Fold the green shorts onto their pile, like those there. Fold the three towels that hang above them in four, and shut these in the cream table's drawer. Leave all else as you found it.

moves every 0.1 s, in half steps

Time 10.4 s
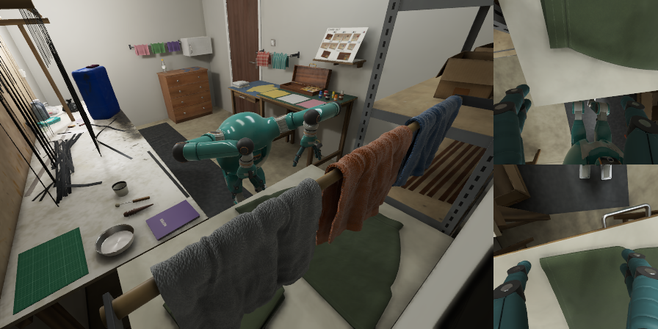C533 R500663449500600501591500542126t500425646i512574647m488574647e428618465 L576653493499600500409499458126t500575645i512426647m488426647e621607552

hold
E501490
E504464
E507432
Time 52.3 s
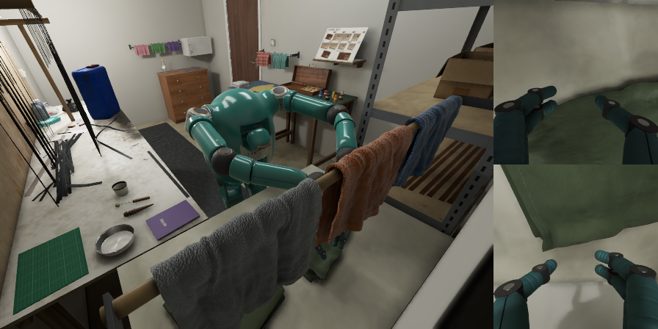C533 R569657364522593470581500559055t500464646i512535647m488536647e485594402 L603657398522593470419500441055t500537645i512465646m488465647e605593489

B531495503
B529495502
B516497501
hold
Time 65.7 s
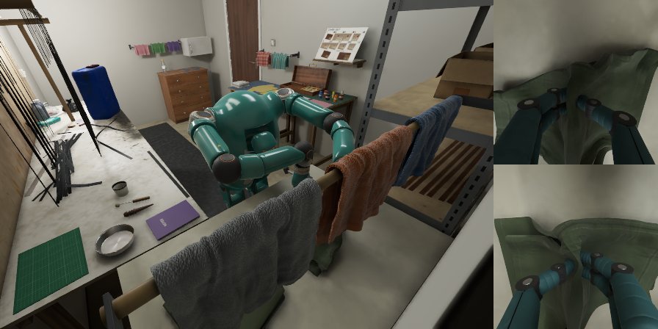C533 R553658426500600500569500573001t500491643i512509645m488509645e487593391 L579658394500600500422500437003t500509643i512490645m488489645e594593467

hold
R500496500500498500500 L500496500
R500488500 L500488500
R500474500500498500500 L498474499500498500500
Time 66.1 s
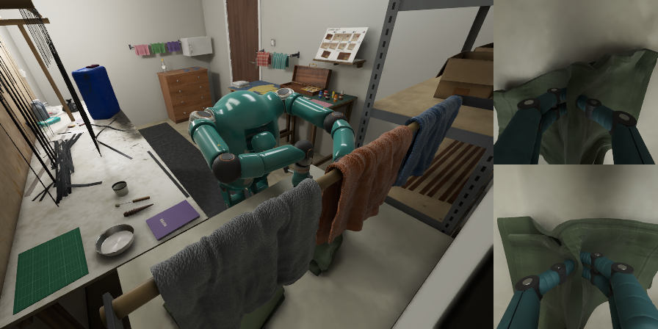C533 R553656426500600500568500573001t500491643i512509645m488509645e487592391 L579656394500600500422500437003t500509643i512490645m488489645e594592467

R498464499 L498464499500496500500
R495452496500496500500 L498452499500494500500
R491442496502494501500 L497444500500494500500
R487438493502494501500 L496440499500496500500
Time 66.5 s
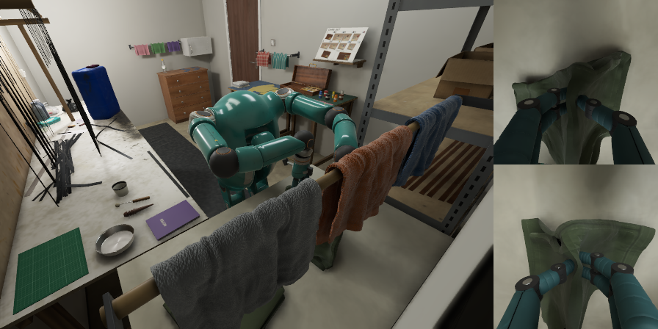C533 R552645425500600500565500576001t500491643i512509645m488509645e486587390 L578645393500600500425500434003t500509643i512490645m488489645e595587467

R487440491500494500500 L495440496500496500500
R485440489500494500500 L494440495500494500500
R484440488500494500500 L494440495500492500500
R482442487500490500500 L495442496496490502500
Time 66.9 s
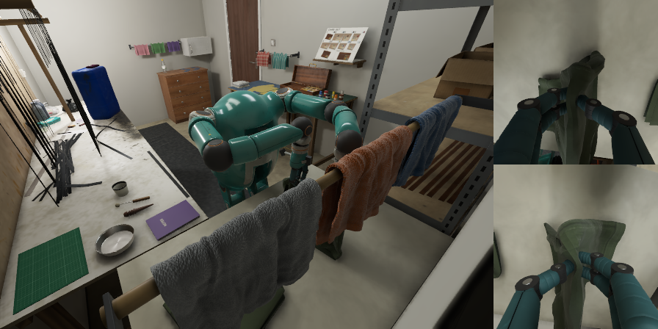C533 R549632423501600500562500579001t500491643i512509645m488509645e482580389 L577632393500600499428500431003t500509643i512490645m488489645e593580466

R479442485500486503500 L494442498493486503500
R475440480500482503500 L491440499490480503500
R470438476500478500500 L490438497489478505500
R465438473500478500500 L487440498489478505500
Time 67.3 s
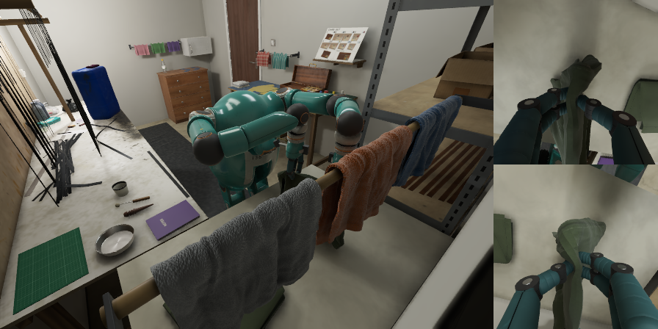C533 R543619418500600500549500587000t500491643i512509645m488508645e476573388 L575619392498600492439493421003t500509643i512490645m488489645e595574468

R462442470500478500500 L486444499488478503500
R462450468499478502500e455468497 L484452501486476505500
R462458468499476502500e452458502 L483458500488476506500
R462470468499476502500e452468502 L483468500490476507500
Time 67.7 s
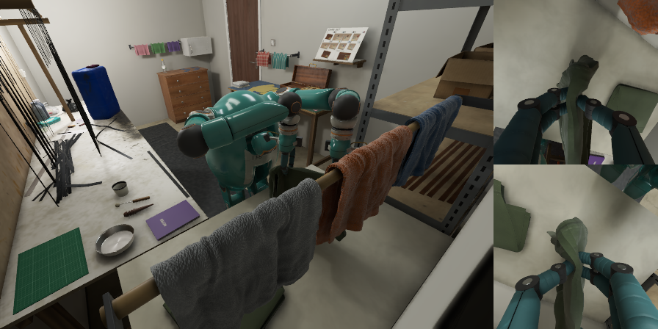C533 R535609411500600500534500594000t500491643i512509645m488508645e466566388 L571609392496598483454483413002t500509643i512490645m488489645e597568471

R462480468500474500500 L481480499491474509500
R460488466499472502500 L480490500496472512500
R460488464497470500500 L479490502498470513500
R460488464496470499500 L476490505499470514500
